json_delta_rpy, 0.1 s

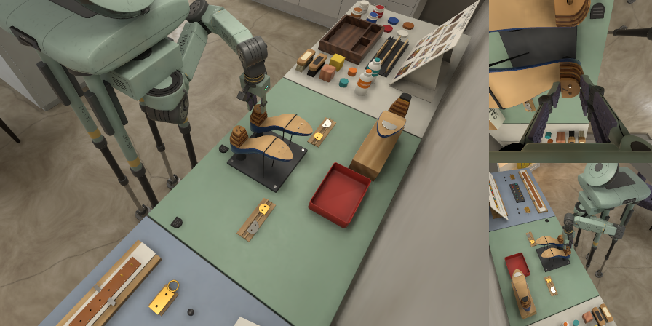R 440 213 975, 0 17 -99, -100 1 0, 33. Base. Camera 856 -452 1732, -34 47 -82, 82 58 0

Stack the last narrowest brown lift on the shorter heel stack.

{"arm": {"position": {"x": -0.4, "y": -0.2, "z": -0.5}, "rotation": {"roll": -0.1, "pitch": 0.1, "yaw": 0.0}, "grip": 0.20}}
